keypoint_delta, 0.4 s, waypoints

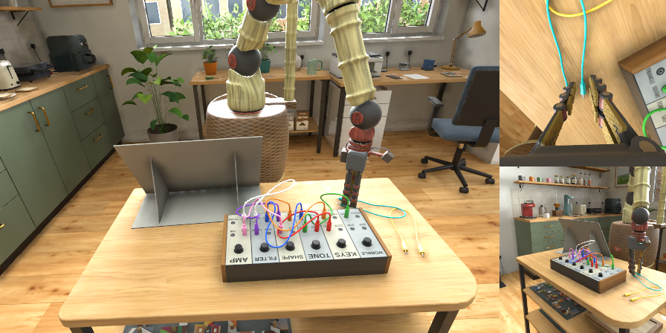R 306 535 755, -1 100 1, -44 1 -90, 26. Base. Camera 576, -2 48 88, 100 4 0

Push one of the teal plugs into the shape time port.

R500523500500501499500500499 B500500500
